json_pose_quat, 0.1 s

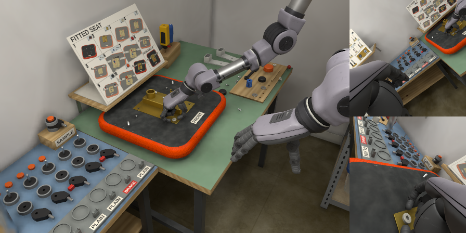R 553 -270 53, 3 1 -100, 100 -2 3, 15, tips 15 24 108, 23 66 110, 5 44 74, -11 40 66, -27 38 59. L 475 325 399, 6 6 -100, -74 67 0, 96, tips 15 12 123, 26 -105 124, 5 -106 125, -16 -106 122, -40 -102 103. Base. Camera 755 751 893, -16 -77 -62, -97 22 -3
{"right": {"position": [0.553, -0.270, 0.053], "rotation": [0.008, 0.714, 0.700, 0.015], "gripper": 0.015, "thumb": [0.015, 0.024, 0.108], "index": [0.023, 0.066, 0.110], "middle": [0.005, 0.044, 0.074], "ring": [-0.011, 0.040, 0.066], "little": [-0.027, 0.038, 0.059]}, "left": {"position": [0.475, 0.325, 0.399], "rotation": [0.040, -0.407, 0.913, 0.018], "gripper": 0.096, "thumb": [0.015, 0.012, 0.123], "index": [0.026, -0.105, 0.124], "middle": [0.005, -0.106, 0.125], "ring": [-0.016, -0.106, 0.122], "little": [-0.040, -0.102, 0.103]}, "base": [0.000, 0.000, 0.000]}

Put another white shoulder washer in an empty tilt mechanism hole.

{"right": {"position": [0.554, -0.265, 0.053], "thumb": [0.015, 0.024, 0.109], "index": [0.022, 0.066, 0.110], "middle": [0.005, 0.044, 0.073]}}
